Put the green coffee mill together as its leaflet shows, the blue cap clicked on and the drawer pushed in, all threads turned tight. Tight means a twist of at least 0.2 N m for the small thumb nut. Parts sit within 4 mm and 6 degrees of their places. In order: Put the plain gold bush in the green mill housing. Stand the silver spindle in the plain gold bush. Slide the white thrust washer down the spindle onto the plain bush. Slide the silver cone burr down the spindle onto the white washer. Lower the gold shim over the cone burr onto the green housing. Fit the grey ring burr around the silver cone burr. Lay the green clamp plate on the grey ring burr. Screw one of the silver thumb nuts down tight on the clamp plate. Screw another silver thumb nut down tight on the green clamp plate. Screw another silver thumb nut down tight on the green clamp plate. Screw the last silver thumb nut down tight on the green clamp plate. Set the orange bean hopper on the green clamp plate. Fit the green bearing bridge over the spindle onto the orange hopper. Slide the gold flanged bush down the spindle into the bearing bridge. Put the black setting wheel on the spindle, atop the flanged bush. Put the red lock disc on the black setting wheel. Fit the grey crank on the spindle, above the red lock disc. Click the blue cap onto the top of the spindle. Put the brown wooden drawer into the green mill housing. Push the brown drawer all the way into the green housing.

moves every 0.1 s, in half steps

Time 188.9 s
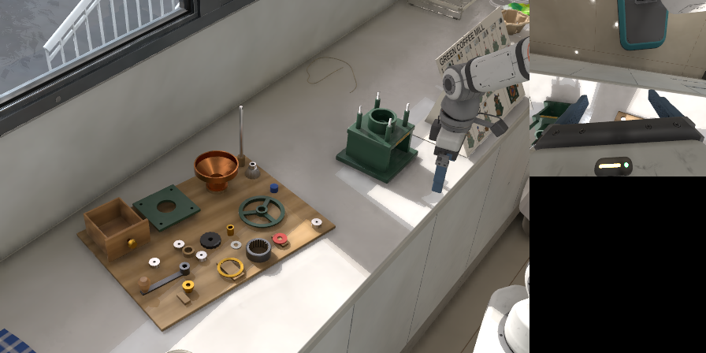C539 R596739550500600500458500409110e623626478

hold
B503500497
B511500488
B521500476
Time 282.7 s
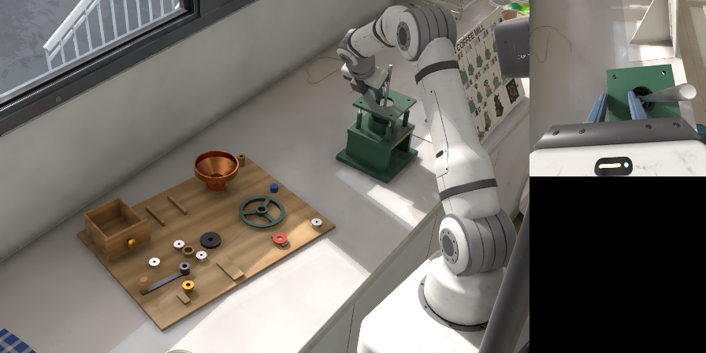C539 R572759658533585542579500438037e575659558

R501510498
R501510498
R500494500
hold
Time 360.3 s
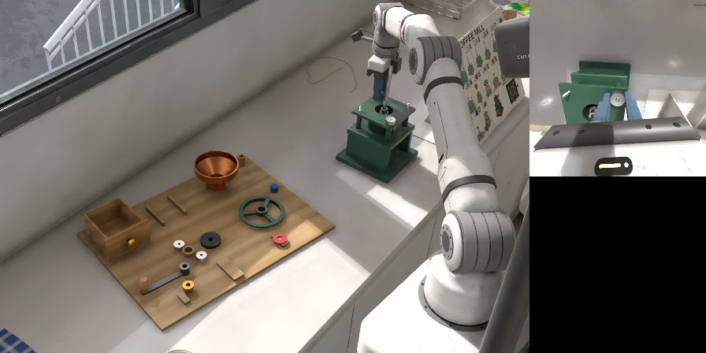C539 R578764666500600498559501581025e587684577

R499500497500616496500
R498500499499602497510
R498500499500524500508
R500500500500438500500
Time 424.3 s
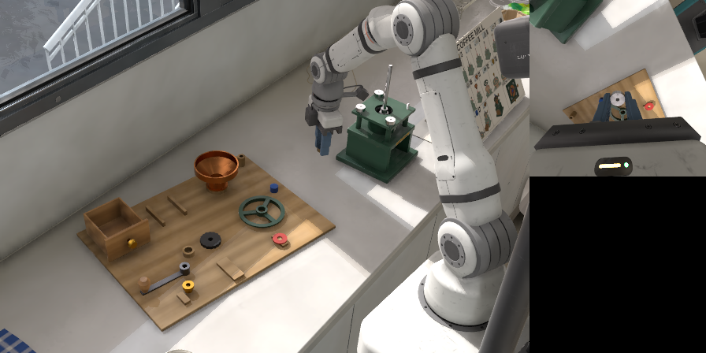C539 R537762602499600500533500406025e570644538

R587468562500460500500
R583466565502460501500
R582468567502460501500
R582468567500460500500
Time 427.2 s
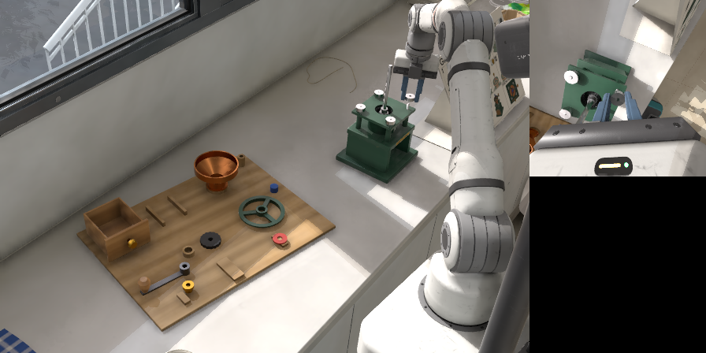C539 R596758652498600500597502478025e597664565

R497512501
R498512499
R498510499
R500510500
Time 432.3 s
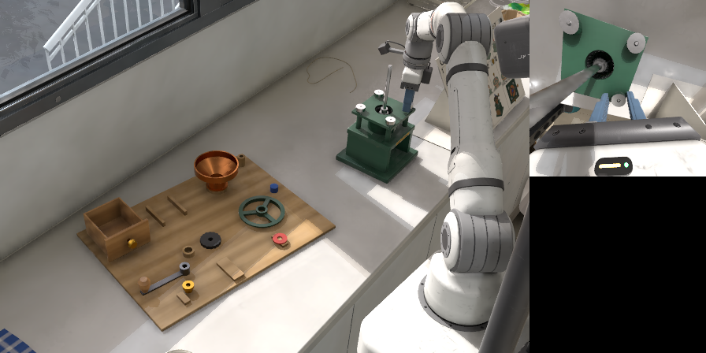C539 R595763652498600500521501598033e596666567

R500500500502386501500
R500500500502386501500
R500500500502384501500
R501498498502384501500
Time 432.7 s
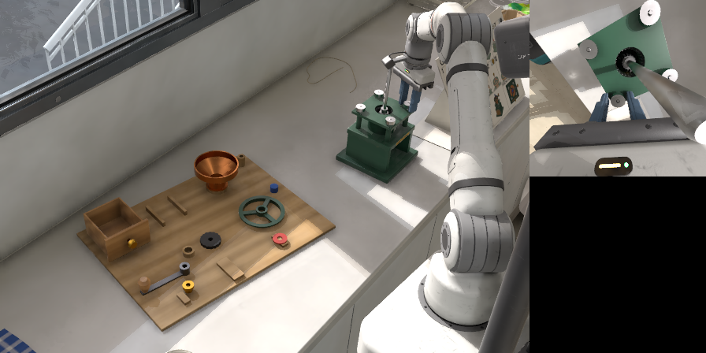C539 R595764652498600500441499581033e596666567

R501498498502386501500
R500500500502386501500
R500500500502384501500
R500500500502384501500
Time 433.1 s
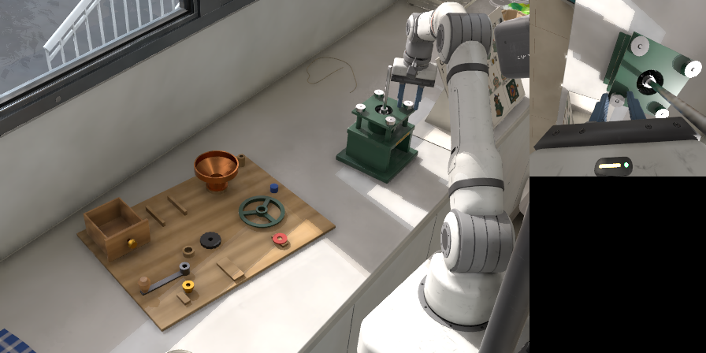C539 R596763652498600500401498511033e596666567

R500498500502384501500
R500500500502386501500
R500500500502386501500
R500500500502384501500
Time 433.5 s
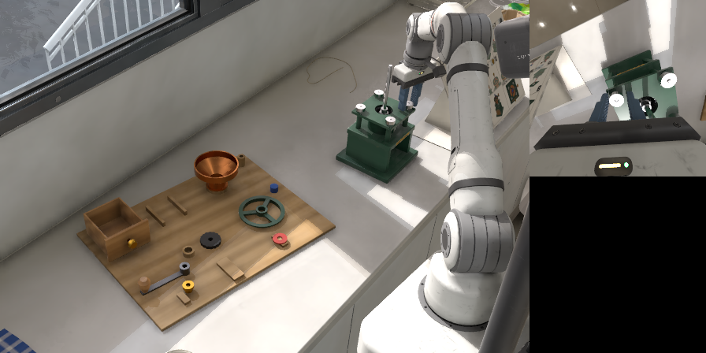C539 R596763652498600500425498434033e597666567

R500500500503384499500
R501500498503386499500
R500500500502386501500
R502498501502384501500
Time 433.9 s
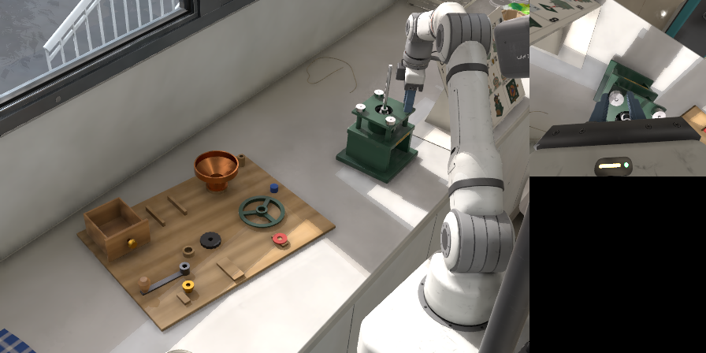C539 R596763652498600500498500400033e596666567

R500500500502384501500
R501500498502384501500
R500500500502386501500
R500500500502386501500
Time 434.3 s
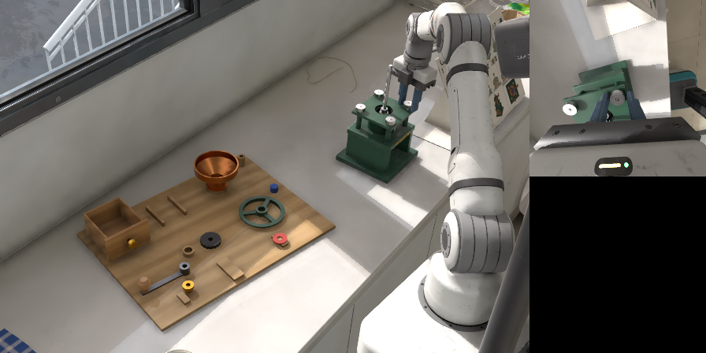C539 R596763652498600499573501432033e596666567

R500500500502392501467
R500498500502430501500
R500498500502472501500
hold
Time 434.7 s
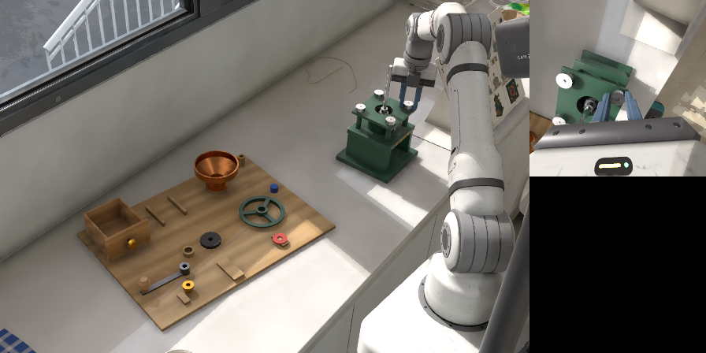C539 R596764652498600500597502477025e597666567

R498498499500500500500
hold
hold
hold
hold
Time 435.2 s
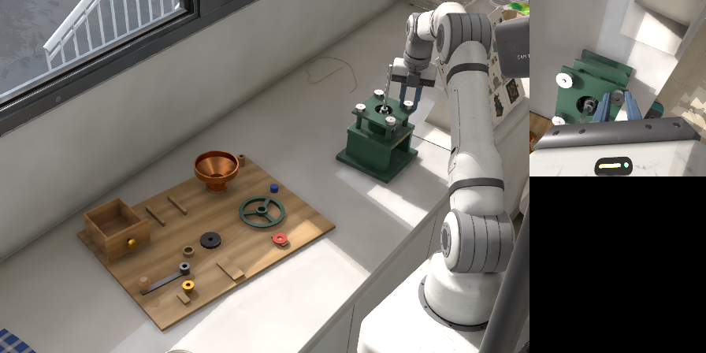C539 R596764652498600500597502478025e596666567

R498498499500548500500
R498500499498594499500
R500500500498614499500
R500500500498616499500
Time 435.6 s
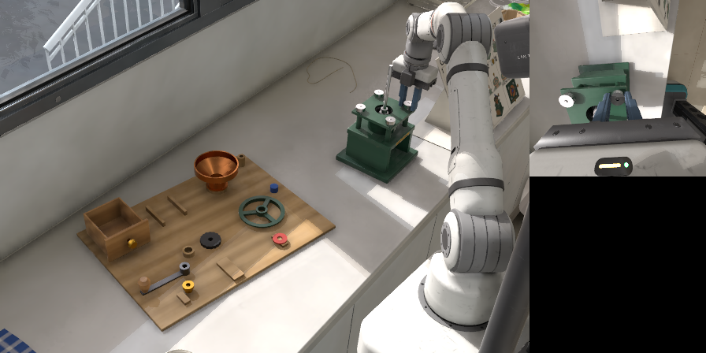C539 R596764652498600500573501432025e596666567

R500500500498616499500
R501500498496616500500
R501500498496614500500
R502500496496614500500
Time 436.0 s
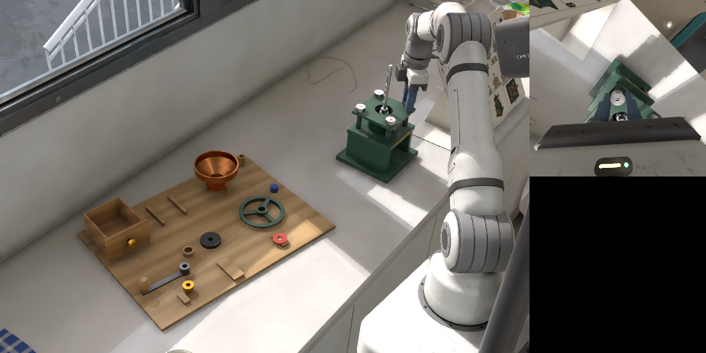C539 R595764652498600501498500400025e596666567

R502500496496616498500
R502500496496616500500
R500500496496616500500
R501500494496616500500
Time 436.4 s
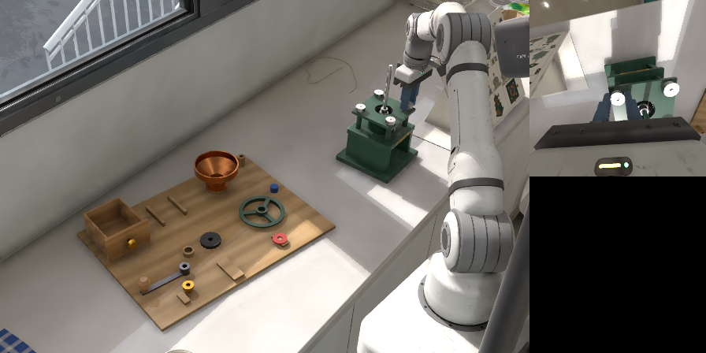C539 R596764652498600501425500434025e596666567

R501500494495616502500
R499500493495616502500
R499500493495616502500
R498500492496614500500
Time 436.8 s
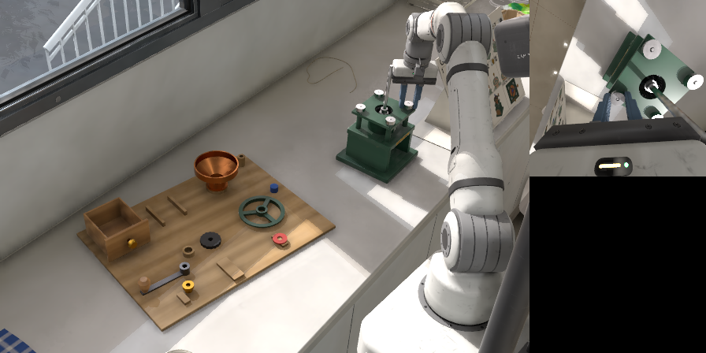C539 R596764652499600501401498512025e596666567

R497500494496614500500
R497500494497616501500
R497500494497616501500
R497500494497616501500
